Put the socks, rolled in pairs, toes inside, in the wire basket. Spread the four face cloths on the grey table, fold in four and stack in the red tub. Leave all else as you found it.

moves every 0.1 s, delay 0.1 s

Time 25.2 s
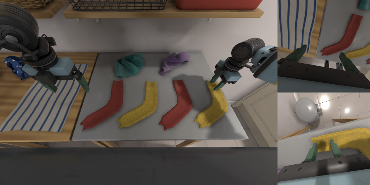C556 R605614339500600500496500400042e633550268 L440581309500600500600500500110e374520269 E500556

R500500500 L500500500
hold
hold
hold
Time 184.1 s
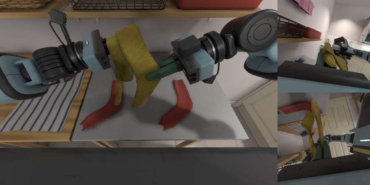C556 R509551299409540487512495401003e626548276 L501537321594482530530498405003e379559275 E500556

R489511504499498511500
R490510504499498511500
R492508505499499510500
R493507506500497510500
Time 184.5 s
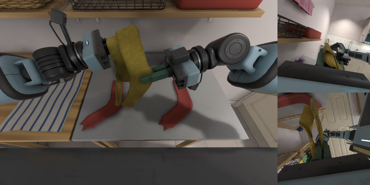C556 R504555301405525484516496401003e623559276 L501537321594482530530498405003e379559275 E500556

R493507508500495509500
R493507510499495509500
R494507512498495509500
R495506513499495509500
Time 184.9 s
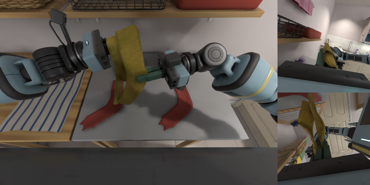C556 R501558305403511477523498403003e618570277 L501537321594482530530498405003e379559275 E500556

R495505512499495508500
R496504510499496506500e486509505
R497502506500498504500e492504503
R499501503
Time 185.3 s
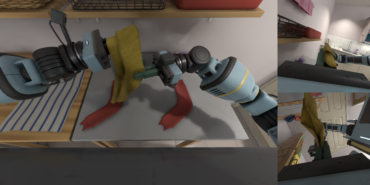C556 R500560310404500471529500404003e610578278 L501537321594482530530498405003e379559275 E500556

hold
hold
hold
hold
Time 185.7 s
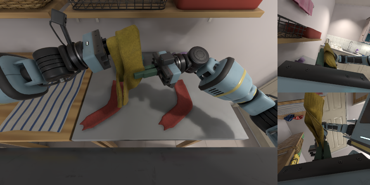C556 R499560311404500471529500404003e609578279 L501537322594482530530498405003e379559275 E500556

R500500500500499500500
hold
hold
hold
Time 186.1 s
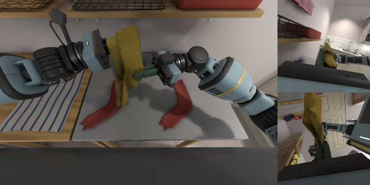C556 R499560311405500470530500405003e609578279 L501537322594482530530498405003e379559275 E500556

hold
R500500500500500500513
hold
hold
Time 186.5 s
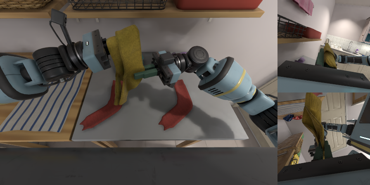C556 R499560311405500470530500405014e609578279 L501537322594482530530498405003e379559275 E500556

hold
hold
hold
hold
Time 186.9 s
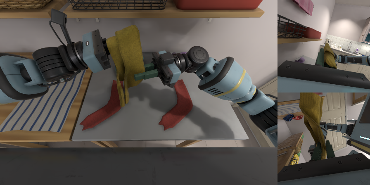C556 R499560311405500470530500405016e609578279 L501537322594482530530498405003e379559275 E500556

hold
R506500501500500500503
R512500503500501500505
R518500504
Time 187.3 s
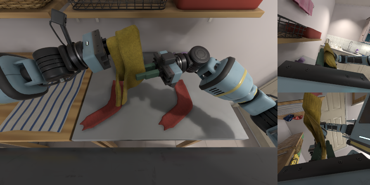C556 R501560311405500470530500405021e610578279 L501537322594482530530498405003e379559275 E500556

R522501505500500500514
R523502507
R522504509500500500518
R522508510
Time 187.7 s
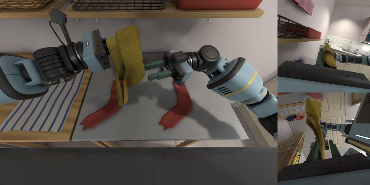C556 R511561314404500471529500404042e614578275 L501537322594482530530498405003e379559275 E500556

R522511510500500500521
R517510508
R511507506
R506504504
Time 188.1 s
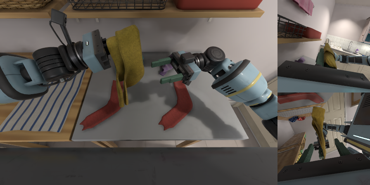C556 R519565318404500471529500404070e616579272 L501537322594482530530498405003e379559275 E500556

hold
hold
hold
hold
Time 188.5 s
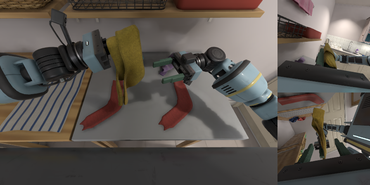C556 R520566318404500471529500404070e616579272 L501537322594482530530498405003e379559275 E500556

L500498500
R499501500e499497499 L500494500e500494500
Re498494498 L500490499e500489499
R500501500499500500500e497491496 L500488499501500500500e500486498
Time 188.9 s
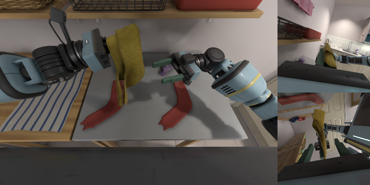C556 R520567319404500471529501404070e616580272 L501536322594482530530498405003e379559275 E500556

Re497490495 L500486500e501483498
R500502500e496488495 L500483500e501479497
Re495486494 L500481500e501477496
R500501500e494484494 L500480499e501475496
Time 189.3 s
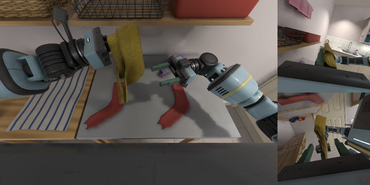C556 R520575322404499471529500404070e615583274 L501537325594482530530499405003e379559278 E500556

Re493484494 L500480499e501474495
Re492483494 L500481500e502474495
R500501500e491483495 L500484500e502476495
R500500500e491485495 L500486500e502479495
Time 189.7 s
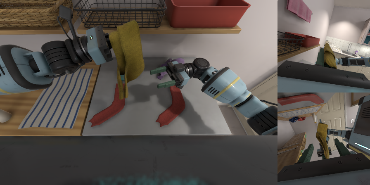C556 R520586328404499471529500404070e612586278 L501538331594482530530499405003e380559282 E500556

R500500500e492487496 L500489501e502482495
R500499499e494490497 L500492501e502487497
Re496494498 L500497501e502492498
L500501502499500500500e501497499
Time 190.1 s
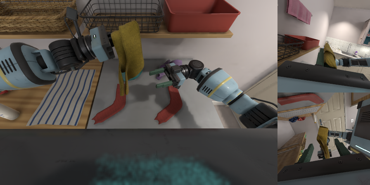C556 R520592333404499471529500404070e608588281 L501541336594482530530498405003e381557285 E500556

hold
hold
hold
hold
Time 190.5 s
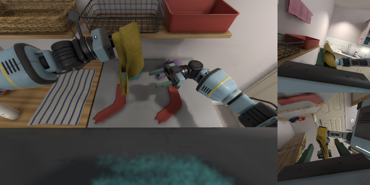C556 R520593334404499471529500404070e608588281 L501542337594482530530497405003e381557285 E500556

hold
hold
hold
hold
L500498499500501499500
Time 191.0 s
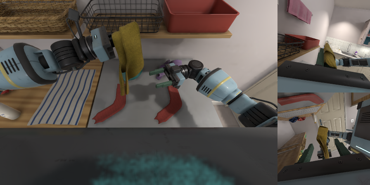C556 R520593334404499471529500404070e608587281 L501542337594482530530498405003e381557285 E500556

L499497498501502498500
L497496498502502496500
L495494497502503493500
L494492496502504492500
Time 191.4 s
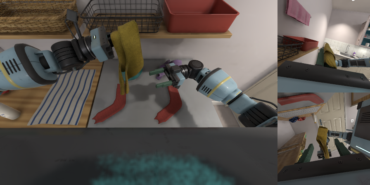C556 R520593334404499471529500404070e608587281 L500540337594477527527498404003e381558285 E500556

L494490495502505491500
L494489495503506490500
L494490495503506490500
L494490495503505490500
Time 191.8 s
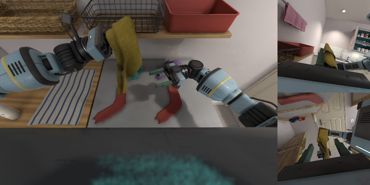C556 R520593334404499471529500404070e608587281 L497536335591463519519498402003e381561284 E500556

L494491495503505491500
L494493496502504492500
L495493496502504493500
L496495497501503494500
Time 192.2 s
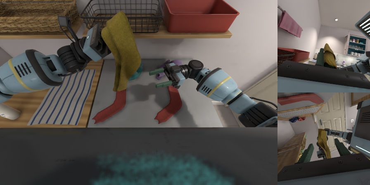C556 R520593334404499471529500404070e608587281 L494532332587451511512500401003e382564284 E500556

L497496498501502496500
hold
hold
hold
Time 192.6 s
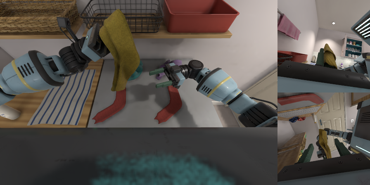C556 R520593334404499471529500404070e608587281 L493531332584447508510500400003e383565284 E500556

hold
hold
hold
R497500500500499501500
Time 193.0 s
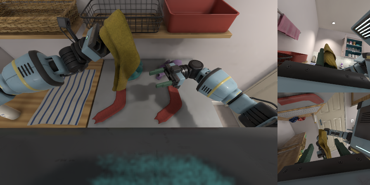C556 R520593334404499471529500404070e608587281 L493531332584447508510500400003e383565284 E500556

R494500499499497502497e489507502
R489500498498495504500e480512503
R485501498497494506500e474514505
R480500497496493508500
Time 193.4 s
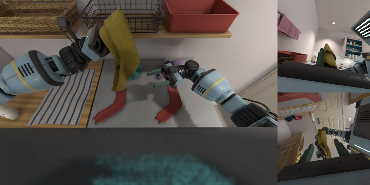C556 R517593333406494466534499406067e603590283 L493531332584447508510500400003e383565284 E500556

R477500496495492509500
R475500496495491510500e459510509 L500499500
R474501496495490510497e452510508
R473501496495491509500e454505508
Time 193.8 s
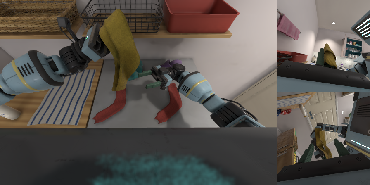C556 R506593332413478455546499411066e588595286 L493531332584447508510500400003e383565284 E500556

R473500496496492508500
R474500496496493507500
R475500496497495505497
R476499495498497503500
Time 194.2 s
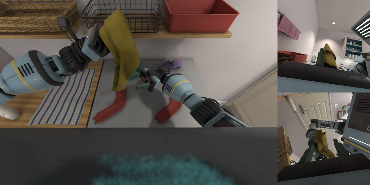C556 R495593330423465447557499418061e569595290 L494531332584447508510500400003e383565284 E500556

R478498494499498502500
R478496490
R477492486501500500496
R478490483e503509492
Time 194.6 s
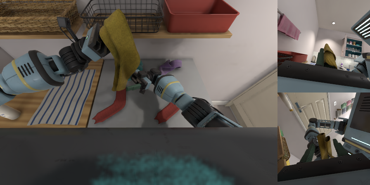C556 R484592327425463445559500419057e560595290 L494531332584447508510500400003e383565284 E500556

R480489483e504509493
R485492486e503508493
R490494490e502505495
R495497495e501502497
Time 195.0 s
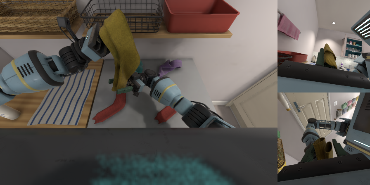C556 R476588320425463445559500419057e561599287 L494531332584447508510500400003e383565284 E500556

R499499499500501500497e501501498
hold
R500500500500500500500
hold
